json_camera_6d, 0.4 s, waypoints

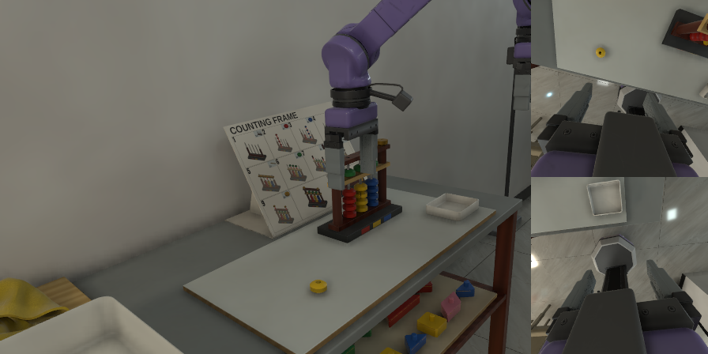R 569 -165 978, 8 95 29, 67 -27 69, 94. L 156 -5 805, 8 95 29, 68 -27 69, 94. Base. Camera 466, -8 -95 -29
{"right": {"position": [0.569, -0.165, 0.978], "rotation": [-0.734, -0.146, 0.663, 0.675, -0.267, 0.688], "gripper": 0.094}, "left": {"position": [0.156, -0.005, 0.805], "rotation": [-0.733, -0.145, 0.664, 0.675, -0.267, 0.687], "gripper": 0.094}, "base": [0.000, 0.000, 0.000]}

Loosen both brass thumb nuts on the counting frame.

{"right": {"position": [0.565, -0.164, 0.980], "rotation": [-0.734, -0.140, 0.665, 0.675, -0.268, 0.688], "gripper": 0.094}, "left": {"position": [0.152, -0.002, 0.808], "rotation": [-0.733, -0.140, 0.666, 0.675, -0.268, 0.687], "gripper": 0.094}, "base": [0.042, 0.002, 0.073]}
